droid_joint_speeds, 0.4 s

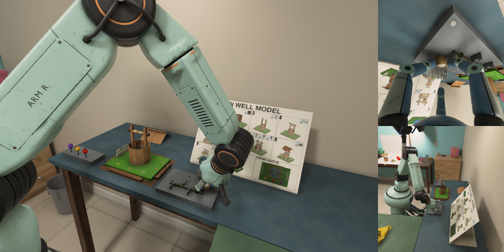R joints 53 28 111 -121 -52 -13, 363 -292 42, 45 32 -83, -16 95 28, 63, tips 0 -21 147, 20 11 147, -65 37 147. Torso joints 184. Base. Camera -148 -398 454, 87 31 -37, 35 -94 4

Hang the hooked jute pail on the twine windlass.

[0.00, 0.00, 0.00, 0.00, 0.00, 0.00, 0.59, 0.000, 0.003, -0.002, -0.007, -0.003, -0.002, 0.000, 0.000, 0.000, 0.000, 0.000, 0.000, 0.000]
